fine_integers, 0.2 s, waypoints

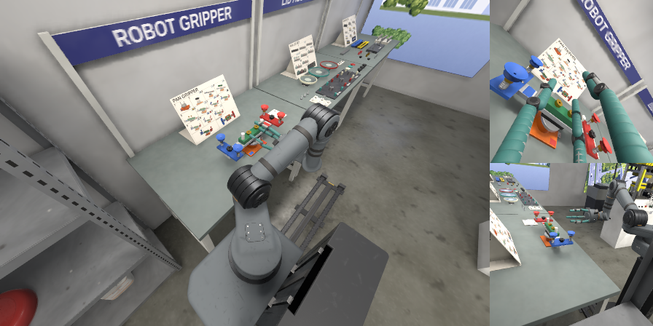R 418 -418 236, 100 1 1, -1 2 100, 64. Base. Camera -7 113 793, 44 -47 -77, -73 -69 0
41812,-41843,23606,11893,12180,12071,6440,0,0,0

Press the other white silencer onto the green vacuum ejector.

done
